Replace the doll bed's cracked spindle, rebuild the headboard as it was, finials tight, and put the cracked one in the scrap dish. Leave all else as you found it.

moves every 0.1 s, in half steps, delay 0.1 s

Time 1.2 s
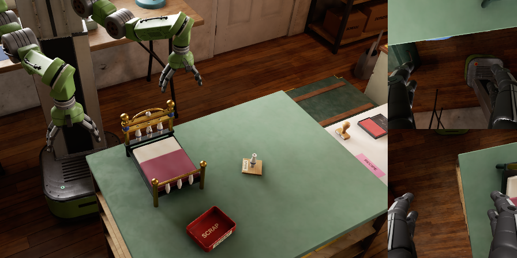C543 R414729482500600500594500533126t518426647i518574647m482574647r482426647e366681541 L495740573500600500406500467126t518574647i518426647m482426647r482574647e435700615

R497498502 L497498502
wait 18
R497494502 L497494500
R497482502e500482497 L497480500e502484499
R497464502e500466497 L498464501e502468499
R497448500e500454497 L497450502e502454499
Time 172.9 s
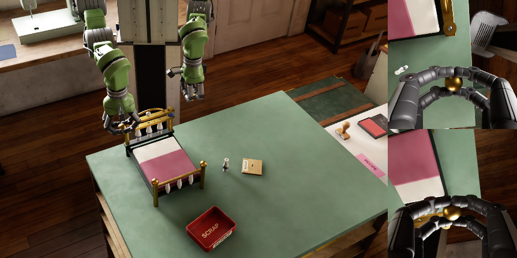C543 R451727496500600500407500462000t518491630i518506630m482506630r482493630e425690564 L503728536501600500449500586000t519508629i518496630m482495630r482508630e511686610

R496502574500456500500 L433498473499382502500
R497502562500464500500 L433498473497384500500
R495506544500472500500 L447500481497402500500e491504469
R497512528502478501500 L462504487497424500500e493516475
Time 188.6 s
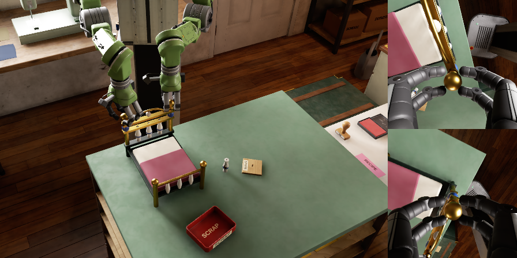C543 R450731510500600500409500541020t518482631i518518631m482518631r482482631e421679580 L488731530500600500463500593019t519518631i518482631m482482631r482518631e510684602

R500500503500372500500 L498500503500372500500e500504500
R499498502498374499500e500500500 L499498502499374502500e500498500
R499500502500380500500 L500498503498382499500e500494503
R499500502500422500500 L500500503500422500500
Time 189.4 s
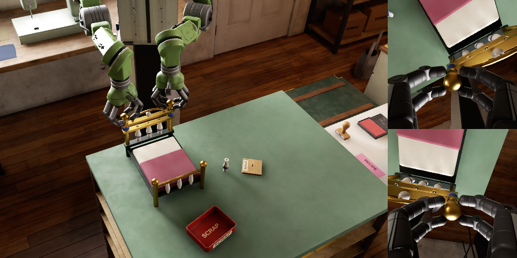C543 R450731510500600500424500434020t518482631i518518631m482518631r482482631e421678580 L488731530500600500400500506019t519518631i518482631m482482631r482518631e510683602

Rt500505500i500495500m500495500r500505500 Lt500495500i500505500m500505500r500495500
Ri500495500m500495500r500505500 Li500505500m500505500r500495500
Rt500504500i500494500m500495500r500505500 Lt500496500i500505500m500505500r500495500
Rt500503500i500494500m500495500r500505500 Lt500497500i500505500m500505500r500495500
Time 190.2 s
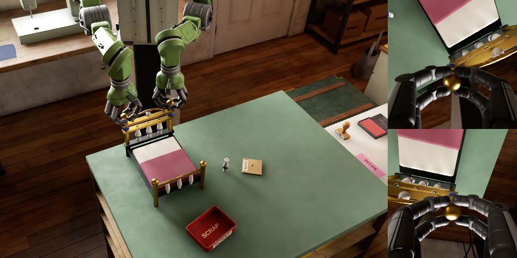C543 R450731510500600500423500436002t518490631i518508632m482511631r482488631e421678580 L488731530500600500400500508002t519509631i518491632m482489631r482511631e510683602

R499500502500596500500t500505495i500491493m500488493r500513493e501506498 L499500502500596500500t500500499i500503498m500501499r500498499e500524497
R500498503500622500500t500506496i500490493 L500498503500622500500t500497497i500509496m500507497r500492496
R500496503500626500500t500505497i500491494m500489494r500511494 L500498503500626500500t500495495i500514493m500512494r500487493
R502496501500626500500t500507497i500489493m500487493r500513493 L500498503500626500500t499492494i500515491m500514492r500485491
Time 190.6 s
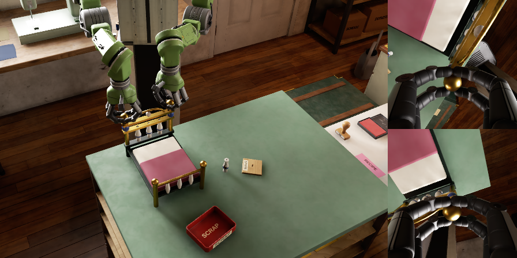C543 R450731510500600501400500506000t518492629i518505629m482508630r482492629e421681580 L488731530500600500433500574000t519507630i518493630m482491630r482510630e510687601

R502496501499628502500t500507496i500488492m500486492r500513492 L500498503500628500500
R499496502499628502500t500507496r500513492e504510495 L500496503500628500500t500492495m500512493e498508496
R500496500500628500500t500507496i500487492m500486492r500514492e501498498 L500496503500628500500i500513492e498498499
R500496500500628500500 L500496503500628500500r500487492
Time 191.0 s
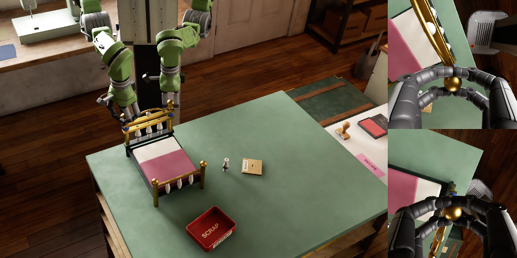C543 R450731510500600501443500582000t518493629i518505629m482507630r482492630e421684580 L488731530500600500516500599000t519506629i518494630m482493629r482508630e509689601

R500496500499628502500 L500496503500628500500i500514492m500512492e500500497
R500496500499628502500e504512495 L500496503500628500500e500496500
R500496500500628500500 L500496503500626500500
R500496500500628500500 L500496503500626500500e500498500
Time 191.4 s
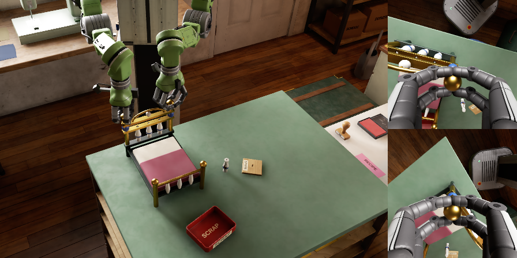C543 R450731510500600500529500596000t518493629i518505630m482507630r482493630e421686579 L488731530500600500587500549000t519506629i518494630m482493630r482508630e509690601

R502496501500628500500e503510492 L500496503498628499500e500496500
R502496501500628500500e502498497 L502496501498628499500e500496500
R500496500500628500500e501492498 L502496501498628499500e498498499
R500496500500628500500 L502496501500628500500
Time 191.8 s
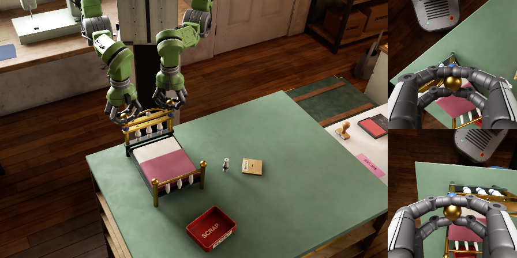C543 R450731510500600500593500537000t518493629i518505630m482507630r482493630e421687579 L488732530500600500593500462000t519506629i518494630m482493630r482507630e509690601

R500496500500628500500 L502496501500628500500e500500497
R500496500500628500500e502512494 L502496501500628500500e500496500
R500496500500626500500e501500496 L502496501498628499500e500494500
R500496500500626500500 L500496500498628499500
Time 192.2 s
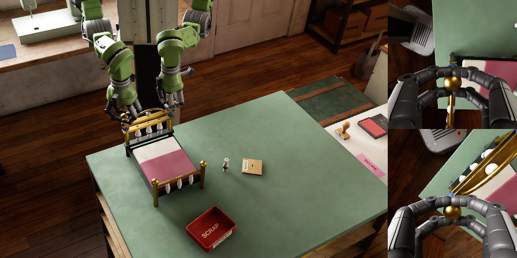C543 R450731510500600500592500460000t518493629i518505630m482507630r482493630e421690578 L488732530500600500538500408000t519506629i518494630m482493630r482507630e509690601

R500496500500628500500 L500496500498628499500e500500497
R500496500500628500500e502512494 L500496500500628500500e500494500
R500496500500628500500 L500496500500628500500
R499496502498628499500 L500496500500626500500
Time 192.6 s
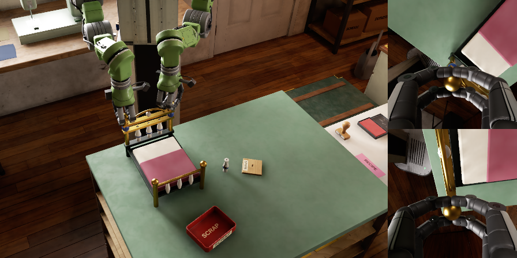C543 R450731510500600500515500401000t518493629i518505630m482507630r482493630e422692577 L488732530500600500442500419000t519506629i518494630m482493630r482507630e509690601

R499496502498620499500 L500496500500618500500
R499496502501578498500 L499496502500578500500
R499496502501532498500 L499494502500532500500
L499494502500506500500
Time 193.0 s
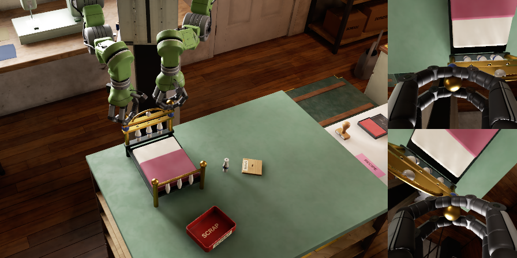C543 R450732510500600500459500409000t518493629i518505630m482507630r482493630e422695577 L488732530500600500407500463000t519506630i518494630m482493630r482507630e509693600

Lt499493496i500513492m500511493r500488493
Rt500508496 Lm500512493
Rt500504497i500493494m500492494r500509494 Lt500497497i500508495m500507495r500493495
Rt500496500i500504499m500502498r500498498 L499496502t500505500i500497499m500497499r500503499
Rt500490501i500512500m500510500r500491500 Lt500510500i500489500m500491500r500510500
R499496502500492500500t500490502i500513501m500511501r500490501 L499496502500492500500t500511501i500488501m500490501r500510501
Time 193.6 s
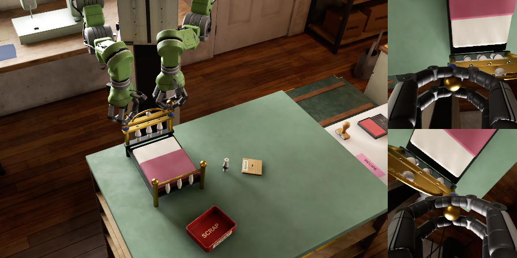C543 R450732510500600500459500409000t518491629i518506629m482508630r482491630e422695577 L488731530500600500407500463000t519509630i518493630m482491630r482509630e509693600

R499498502500450500500t500491501i500512501m500510501r500491501 L499496502500450500500t500509501i500489501m500490501r500509501
R500502503500404500500t500497501i500505501m500505501e498480506 L500500503500404500500t500503500i500495500m500495500r500504500
R500502503500378500500t500501500i500501500m500501500r500499500 L500500503500378500500i500499500m500499500r500501500
R500498503500374500500t500502500i500499500m500499500 L500500503500374500500t500499500i500501500
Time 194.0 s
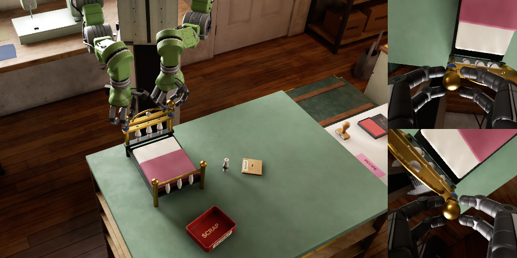C543 R450731510500600500491500400022t518481631i518519630m482519631r482481631e422693577 L488731530500600500424500435021t519519631i518481631m482481630r482518631e509690600

R500500503500374500500r500501500 L500500503500374500500r500499500e501484506
R500498503498372499500i500499500 L500500503498374499500m500501500
R499500502498372499500 L499500502498372499500
R499498502500372500500 L499500502499372502500e502484504
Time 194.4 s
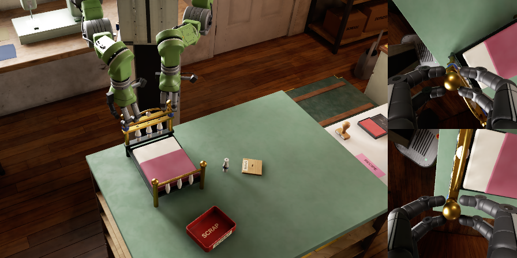C543 R450731510500600500572500431020t518483631i518518630m482518631r482482630e421689578 L488731530500600500503500400020t519518631i518482631m482482630r482518630e510686601

R499498502499374502500 L499498502499372502500e500492503
R500498503499374502500 L500498503500374500500e500498500
R500500503500372500500 L500498503500374500500e498502499
R500498503500372500500 L499498502499372502500e500502500
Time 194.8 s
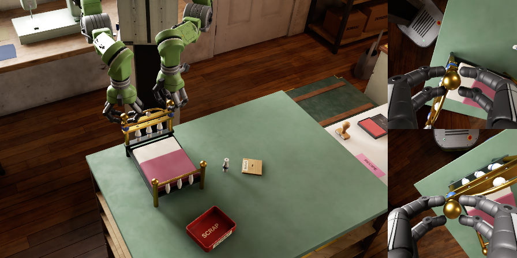C543 R450731510500600500599500513019t518483631i518518630m482518631r482482630e421685579 L488731530500600500580499441020t519518631i518482631m482482630r482518630e510684602

R499498502500374500500 L499500502499372502500e500498500
R499498502500372500500 L500500503500372500500e500498500
R499500502500372500500e499490502 L500500503500372500500e500502497
R499500502498374499500e499500502 L499498502499374502500e500500497
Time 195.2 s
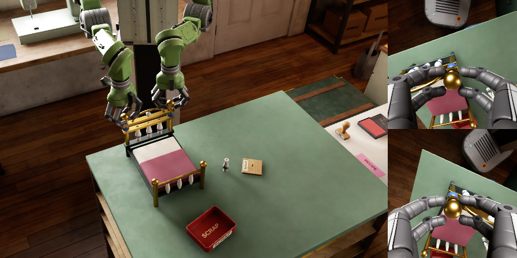C543 R450731510500600500541500591019t518483631i518518630m482518631r482482630e421680580 L488731530501600500593500537020t519518631i518482631m482482630r482518630e510684602

R500498503498372499500e499504502 L499498502499372502500e500500500
R500498503499374502500 L500498503500374500500e498500499
R500498503499372502500e500500500 L500500503500372500500e500500497
R499498502500372500500 L499498502499372502500e500500500
